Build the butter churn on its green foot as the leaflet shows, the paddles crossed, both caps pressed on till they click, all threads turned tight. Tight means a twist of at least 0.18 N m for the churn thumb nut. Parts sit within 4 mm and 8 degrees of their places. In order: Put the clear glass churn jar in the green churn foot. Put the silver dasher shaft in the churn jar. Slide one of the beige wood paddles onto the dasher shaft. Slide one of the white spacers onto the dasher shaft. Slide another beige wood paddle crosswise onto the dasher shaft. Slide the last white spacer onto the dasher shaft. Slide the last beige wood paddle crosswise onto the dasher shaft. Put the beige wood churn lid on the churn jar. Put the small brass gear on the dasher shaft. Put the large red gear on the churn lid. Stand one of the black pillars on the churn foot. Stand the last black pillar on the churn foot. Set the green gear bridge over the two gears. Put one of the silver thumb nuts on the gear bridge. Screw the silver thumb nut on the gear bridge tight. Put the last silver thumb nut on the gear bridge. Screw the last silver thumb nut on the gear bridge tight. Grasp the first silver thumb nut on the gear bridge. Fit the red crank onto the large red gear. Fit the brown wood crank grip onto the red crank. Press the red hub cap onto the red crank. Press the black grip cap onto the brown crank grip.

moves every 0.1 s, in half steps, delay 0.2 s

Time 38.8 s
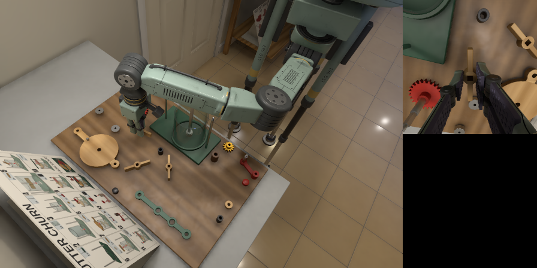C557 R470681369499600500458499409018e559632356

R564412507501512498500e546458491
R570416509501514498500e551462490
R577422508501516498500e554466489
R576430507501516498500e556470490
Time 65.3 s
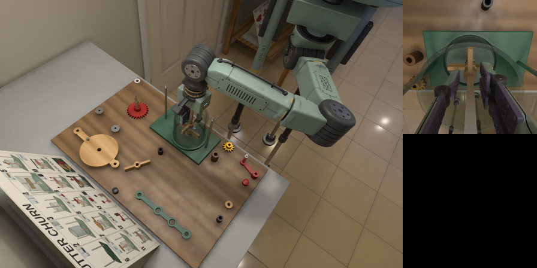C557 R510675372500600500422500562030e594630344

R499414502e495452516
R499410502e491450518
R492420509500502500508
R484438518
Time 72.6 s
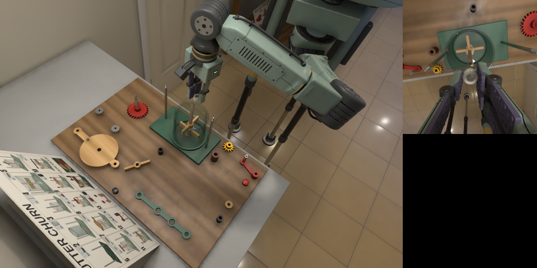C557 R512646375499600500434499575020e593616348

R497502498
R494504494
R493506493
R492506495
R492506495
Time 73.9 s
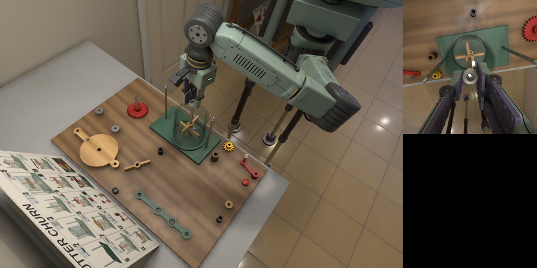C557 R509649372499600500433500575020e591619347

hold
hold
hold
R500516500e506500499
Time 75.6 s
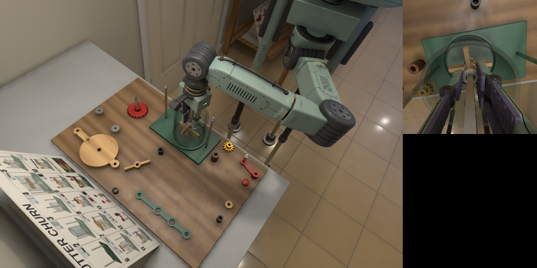C557 R510674372499600500434500575020e594630344

hold
hold
hold
hold
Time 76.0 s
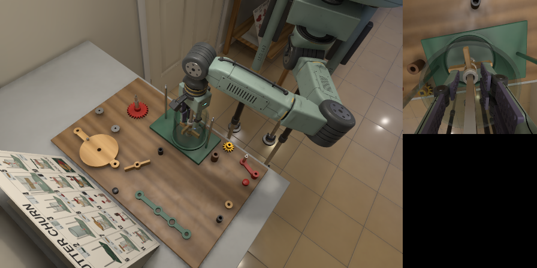C557 R510674372499600500434500575032e594630344

R500488500
R500470500
R500448500
R500426500e494464510
R498418499e491456514
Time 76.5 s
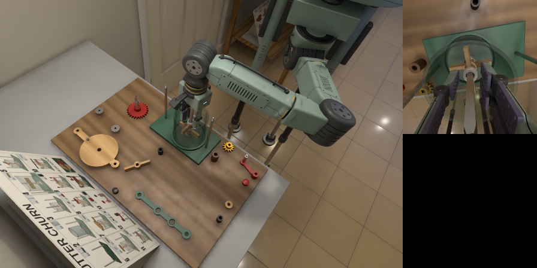C557 R510671373499600500434500575032e593629344

R497422498e489458514
R490444494500502500504e485472512
R481472486500506500500e480486509
R468498473501508498500
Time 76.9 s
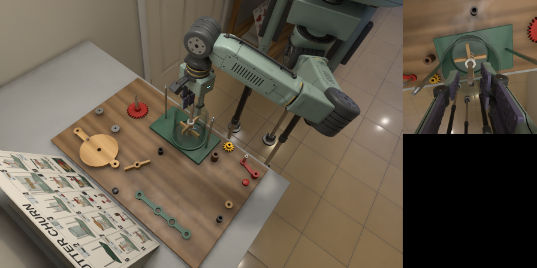C557 R509654372499600500434500575032e592621347

R452522463500510500500
R442542454500514500500
R431552448498516499500e452526505
R430558446497516501500e451528507
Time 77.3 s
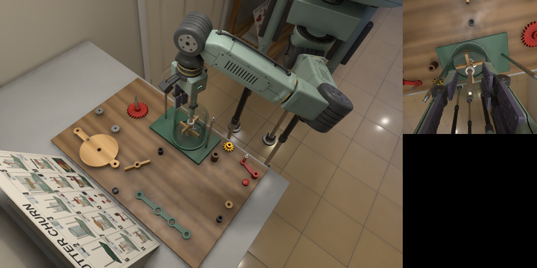C557 R503653367500600501438499579036e586621348

R428562445499516502500e450532509
R431566445499516502500e450532511
R432568446499516502500
R438564452497516501500
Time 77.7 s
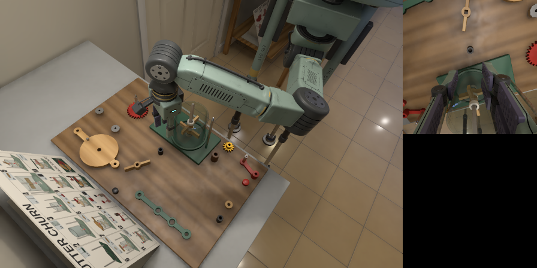C557 R490663357500600500447500585036e575627349

R442560457496514502500
R457550466498510503500
R472538477499506502500
R486522489499504502500
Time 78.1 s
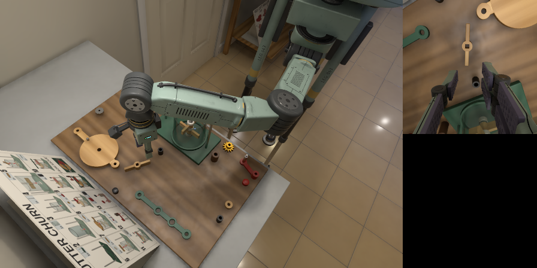C557 R475678345501600501458500591036e563634353

R495510497
hold
hold
hold
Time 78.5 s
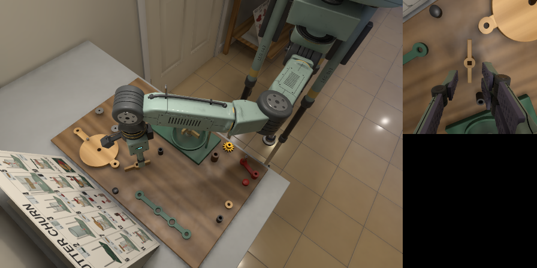C557 R471683342500600501461500592036e559637355

R494512499
R489526495
R489538495
R490538496e496510502
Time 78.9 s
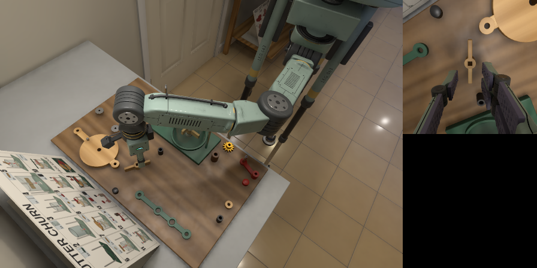C557 R471684342500600500461500592036e559638355

R494532499e497510501
R498522499e501510498
R500512500
hold
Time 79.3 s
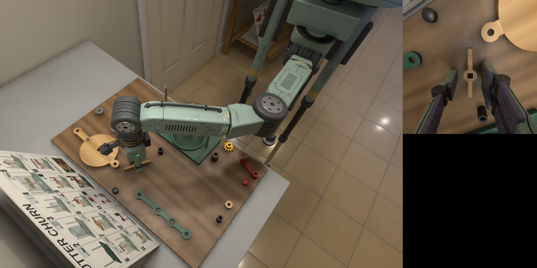C557 R469692341500600500461500592036e557641355

hold
R500500500500498500474
R500500500
hold
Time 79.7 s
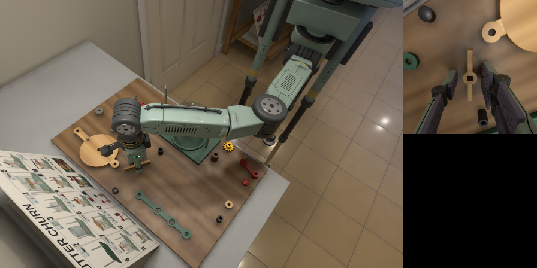C557 R469693341500600500461500592036e558641355

hold
hold
hold
hold
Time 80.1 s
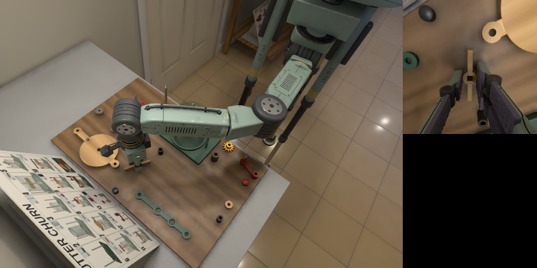C557 R469693341500600500460500592019e558641355

hold
hold
hold
R504482505500494500500
R509464508500484500500
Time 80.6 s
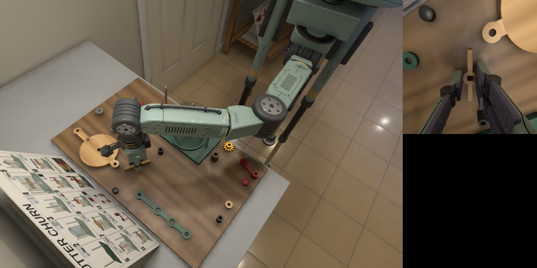C557 R469693341500600500460500592018e558641355

R518456513500472500500
R525458520500462500500
R529458525500454500500e532474487
R532456527501448498500
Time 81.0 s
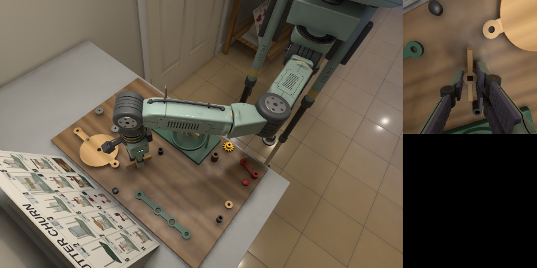C557 R471687343500600500450500587018e560639354

R532458527501446498500
R531458526501446498500
R531458529501446498500e525474494
R531458529502446501500e528470494
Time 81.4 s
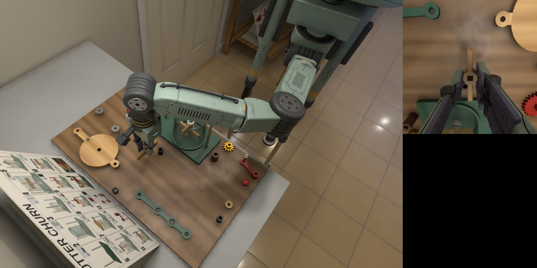C557 R477678349499600499422500562018e566634351

R532458527502448501500e525474494
R532456527501446498500e527470498
R532456527501446498500
R531456529501446498500
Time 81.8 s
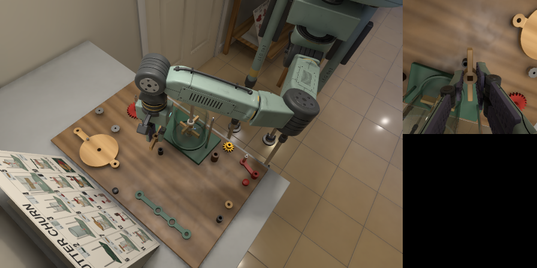C557 R484669355499600499404499527018e572628350

R532458527503446499500
R532458527500446500500e524466503
R532458527500446500500e525462506
R531456529501446498500e524462508
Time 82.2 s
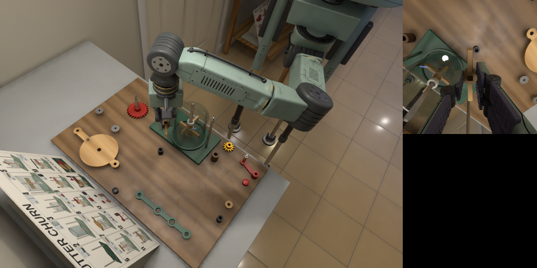C557 R491659361500600500401500486018e578622350

R531458529503448499500e524464508
R530458528503446499500e525464509
R529464525500452500500e522468509
R525472520500458500500e521472508
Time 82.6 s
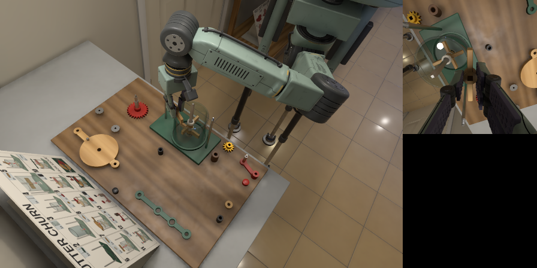C557 R498650367500600500414499449018e584614351

R518484516501468498500e517480506
R512494510501480498500
R507500504500490500500
R502500501
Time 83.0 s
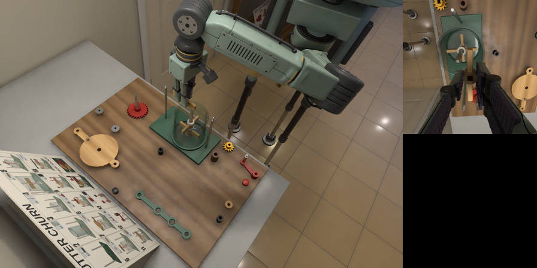C557 R503644372500600500434499425018e588608353

hold
hold
R500502500
R506502499
